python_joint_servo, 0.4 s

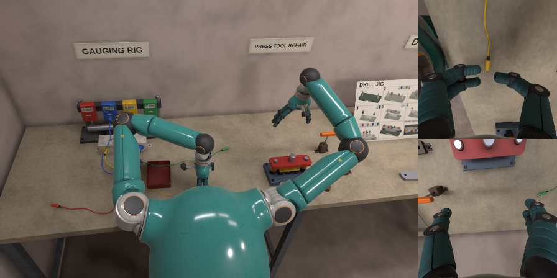R joints 7 119 50 90 115 -106 -65, 445 -425 1065, 9 1 -100, 3 100 2, 126, tips 0 -75 146, 12 74 147, -12 74 147. L joints 132 37 -68 128 110 -89 -66, 270 -21 915, 0 0 -100, 99 -14 0, 20, tips 0 19 129, 12 -18 131, -12 -18 130. Torso joints 346. Base. Camera -477 125 1923, 70 -15 -70, -16 -99 5
right.servo_j([0.114, 2.071, 0.865, 1.563, 2.016, -1.850, -1.134])
right.gripper.move(0.126)
right.move_thumb(0.000, -0.075, 0.146)
right.move_index(0.012, 0.074, 0.147)
right.move_middle(-0.012, 0.074, 0.147)
left.servo_j([2.312, 0.643, -1.183, 2.241, 1.912, -1.552, -1.158])
left.gripper.move(0.020)
left.move_thumb(0.000, 0.019, 0.129)
left.move_index(0.012, -0.018, 0.131)
left.move_middle(-0.012, -0.018, 0.130)
torso.move(0.346)
base.move(0.000, 0.000, 0.000)

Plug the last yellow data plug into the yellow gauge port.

left.servo_j([2.284, 0.637, -1.207, 2.257, 1.869, -1.537, -1.150])
